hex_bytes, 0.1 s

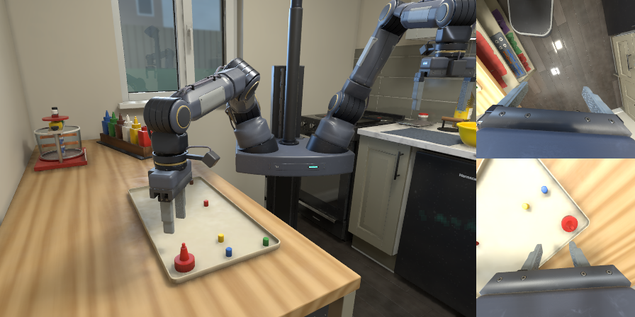R -135 307 554, 0 100 0, -18 0 -98, 54. L 531 92 774, 0 100 0, 100 0 0, 110. Base. Camera 395, 0 29 96, 100 0 0

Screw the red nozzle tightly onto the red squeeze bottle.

8008008008008008008338008008008008008000008C186E7FD
